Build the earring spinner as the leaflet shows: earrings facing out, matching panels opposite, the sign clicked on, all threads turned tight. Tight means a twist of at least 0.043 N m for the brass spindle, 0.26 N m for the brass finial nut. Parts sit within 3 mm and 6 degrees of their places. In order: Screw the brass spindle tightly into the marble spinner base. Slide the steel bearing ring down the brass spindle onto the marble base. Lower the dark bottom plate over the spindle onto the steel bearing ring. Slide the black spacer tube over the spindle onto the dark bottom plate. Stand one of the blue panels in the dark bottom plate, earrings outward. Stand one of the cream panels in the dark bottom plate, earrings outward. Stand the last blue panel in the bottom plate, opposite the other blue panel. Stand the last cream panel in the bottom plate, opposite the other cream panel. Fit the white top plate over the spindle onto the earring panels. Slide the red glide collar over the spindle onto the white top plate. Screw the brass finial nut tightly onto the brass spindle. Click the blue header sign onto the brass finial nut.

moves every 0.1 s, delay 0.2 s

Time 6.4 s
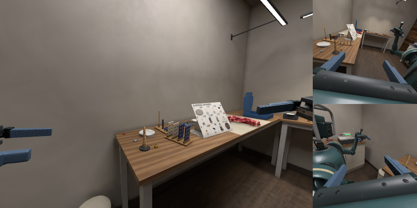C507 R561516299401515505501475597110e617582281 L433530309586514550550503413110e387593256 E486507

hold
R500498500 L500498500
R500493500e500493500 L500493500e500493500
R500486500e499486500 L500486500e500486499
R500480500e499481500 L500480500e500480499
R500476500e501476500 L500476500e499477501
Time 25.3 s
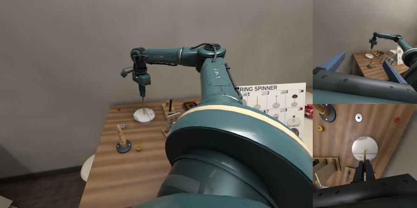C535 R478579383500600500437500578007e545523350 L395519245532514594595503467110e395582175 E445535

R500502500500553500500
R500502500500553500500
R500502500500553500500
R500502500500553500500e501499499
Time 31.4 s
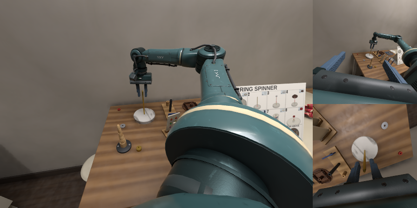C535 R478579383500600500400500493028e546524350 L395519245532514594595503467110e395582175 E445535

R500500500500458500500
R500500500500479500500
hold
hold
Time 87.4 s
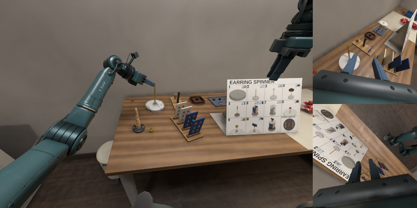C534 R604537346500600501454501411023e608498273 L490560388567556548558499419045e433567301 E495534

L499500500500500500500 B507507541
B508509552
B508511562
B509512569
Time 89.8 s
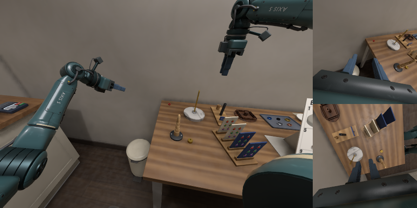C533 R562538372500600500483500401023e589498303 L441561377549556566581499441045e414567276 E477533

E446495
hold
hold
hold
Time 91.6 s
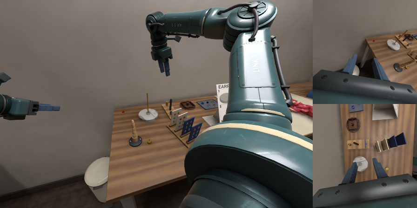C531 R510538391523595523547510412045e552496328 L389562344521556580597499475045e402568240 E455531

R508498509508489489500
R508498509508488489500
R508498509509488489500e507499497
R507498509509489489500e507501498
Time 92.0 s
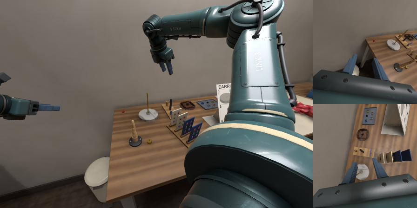C531 R513537395534586539563510423045e553494327 L389562344521556580597499475045e402568240 E455531

R508499510508490489500e509504501
R512498514507490490500e512509504
R517498519506491491500e514510503
R524499525505493493500e514510503
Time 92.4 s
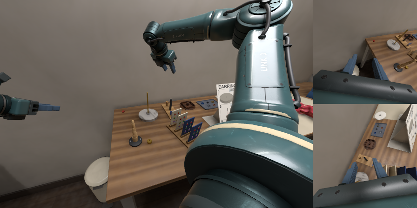C531 R517537399540573555576507436045e557494326 L389562344521556580597499475045e402568240 E455531

R529499530504495494500e514511503
R534499534504496495500
R536500537503496496500
R536500537503496496500
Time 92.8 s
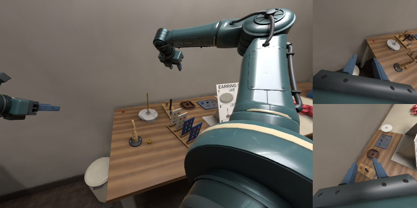C531 R530536413541564565583503445045e564500328 L389562344521556580597499475045e402568240 E455531

R536501536503496496500
R532507532503497497500
R527516527502498497500
R521528521501498498500
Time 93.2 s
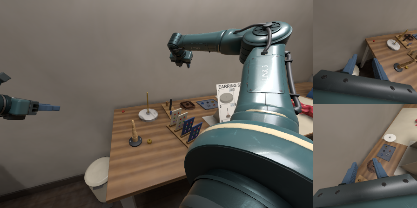C531 R544536427540560569586501449045e567504329 L389562344521556580597499475045e402568240 E455531

R515538515501499499500
R511545510
R508550508
R507551507
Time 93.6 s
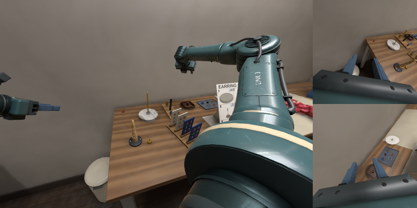C531 R552550436541557571587500451045e569511332 L389562344521556580597499475045e402568240 E455531

R508551507
R509550507
R508550508
R508550508
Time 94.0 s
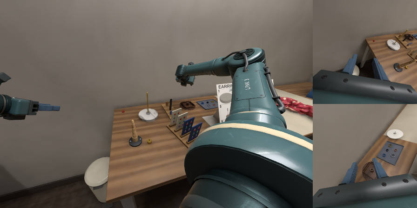C531 R556572439541557571587500450045e568519337 L389562344521556580597499475045e402568240 E455531

R508549507
R507544506
R506537505
R504527504500499500500
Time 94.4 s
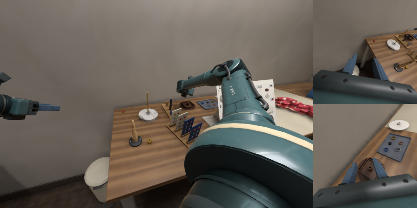C531 R559594443541557571587500450045e563527341 L389562344521556580597499475045e402568240 E455531

R503517502
R501507501
hold
hold
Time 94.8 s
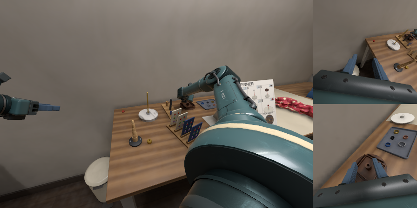C531 R561605444540557571587500451045e558533344 L389562344521556580597499475045e402568240 E455531

R500500500
R500501500
R502505501
R503509501e493503503
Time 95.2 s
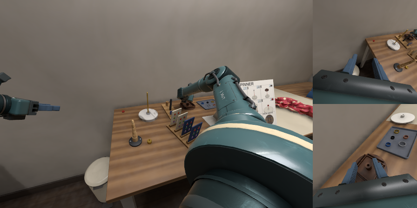C531 R561605445540557571587500451045e558533345 L389562344521556580597499475045e402568240 E455531

R503512501e475496506
R502507501e472492505
R501500501e486495502
hold
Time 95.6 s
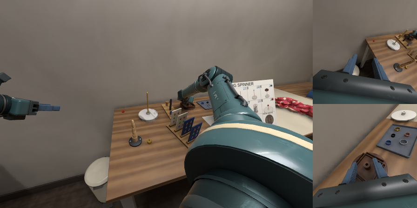C531 R562609445540557572587500451045e553533346 L389562344521556580597499475045e402568240 E455531

hold
hold
hold
L500501500
R500499500e502500499 L500504500e500504500
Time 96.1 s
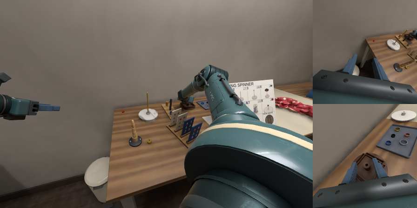C531 R562609445540557572587500451045e550532346 L389562344521556580597499475045e402568240 E455531

Re503502498 L500508500e500509500
Re504504497 L500512500e500513500
Re505505497 L500514500e500515500
Re506506496 L500517500e500517500
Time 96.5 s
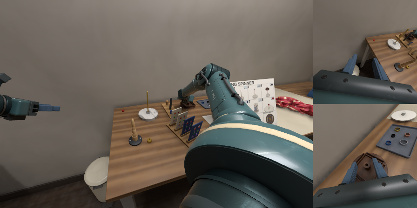C531 R562606445540557572587500451045e550530346 L389562344521556580597499475045e402567240 E455531

R500500500e506507496 L500518500e500518500
Re505507496 L500517500e500517500
R500500500e504507497 L500515500e500515500
R500501500e503506497 L500512500e500512500
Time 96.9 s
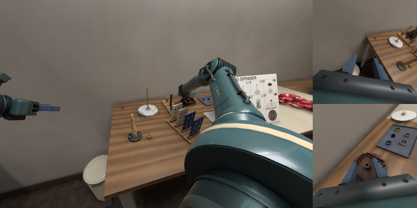C531 R562598445540557572587500451045e553525345 L389563344521556580597499475045e402567240 E455531

Re502505498 L500508500e500508500
L500504500
hold
hold
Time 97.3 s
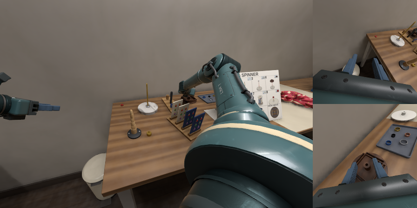C531 R562594445540557572587500451045e554523343 L389562344521556580597499475045e402568240 E455531

hold
hold
R500502500500498500500
R500505501500496500500
R501509502500492500500
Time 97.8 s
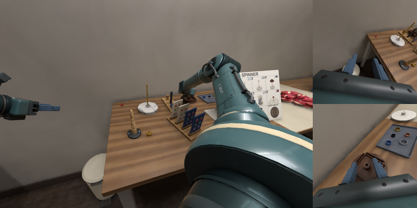C531 R562594445539557572588500452045e554523343 L389562344521556580597499475045e402568240 E455531

R502512503500489501500
R502513503499488501500
R502513503499488500500
R501510502500491500500
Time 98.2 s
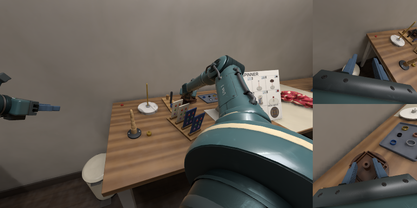C531 R563598446530557576593500463045e557525343 L389562344521556580597499475045e402568240 E455531

R501506501500494500500
R500503500500497500500
hold
hold
